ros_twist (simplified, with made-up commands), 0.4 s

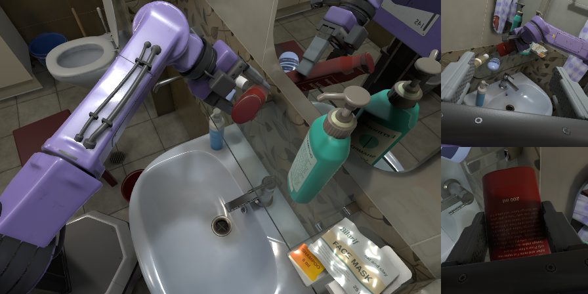R 708 -197 1235, 66 -24 -71, 74 5 67, 66. L 401 165 1415, 67 -74 -7, -73 -67 10, 94. Camera 488 -502 1635, 25 48 -84, 90 -44 1

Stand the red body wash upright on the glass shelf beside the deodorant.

right_twist: {linear: {x: 0.011, y: 0.015, z: 0.012}, angular: {x: -1.00, y: 0.18, z: 1.15}}
right_gripper: {position: 0.056}
left_twist: {linear: {x: 0.000, y: 0.000, z: 0.000}, angular: {x: 0.00, y: 0.00, z: 0.00}}
left_gripper: {position: 0.094}
